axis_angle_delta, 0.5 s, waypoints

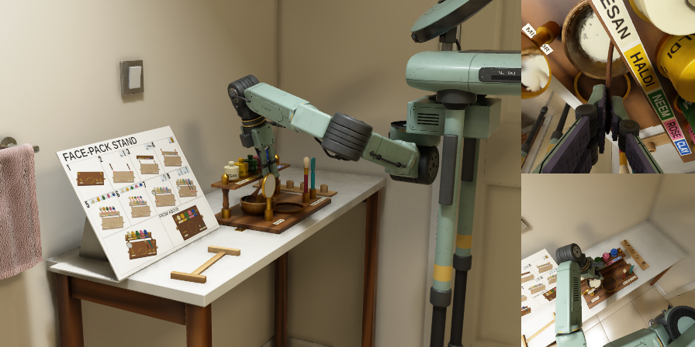R 589 148 924, -17 -26 -95, 84 -54 0, 4. Base. Camera -208 1742 1324, 45 -87 -22, -89 -46 0

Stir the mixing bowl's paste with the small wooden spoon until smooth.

position: -2.5 -0.2 0.7; rotation: 0.06 0.85 0.52 15.5; gripper: 0.0
base: 0.0 0.0 0.0
